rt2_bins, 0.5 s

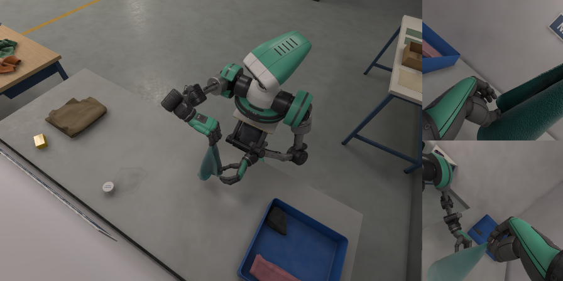R 530 -48 463, -3 26 -96, -20 94 26, 0, tips 17 44 122, 21 58 126, 5 53 123, -12 51 122, -27 54 110. L 526 19 200, 55 -80 -21, -83 -56 -2, 23, tips 15 -28 124, 21 -66 125, 4 -66 125, -13 -67 122, -27 -69 109. Base. Camera 978 168 1161, -51 -25 -82, -50 86 5

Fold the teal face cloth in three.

0 128 128 128 128 128 128 255 128 128 128 128 128 128 128 128 128 128 128 128 128 128 128 128 128 128 128 128 128 194 128 128 128 128 128 128 128 128 128 128 128 128 128 128 128 128 128 128
